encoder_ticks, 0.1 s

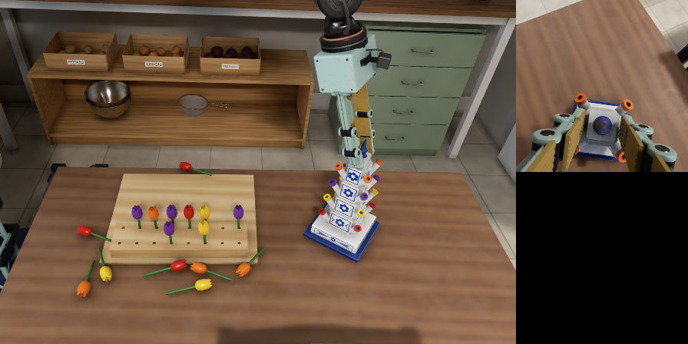R joints 11 58 66 -14 39 -145, 1094 -254 263, 28 -21 -94, -59 -81 1, 48. Torso joints 268. Base. Camera 792 -1002 870, 8 74 -66, 100 -6 5
2170,2703,2804,1885,2486,403,48,268,0,0,2048

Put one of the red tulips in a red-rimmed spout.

2168,2688,2798,1888,2509,404,48,268,0,0,2048
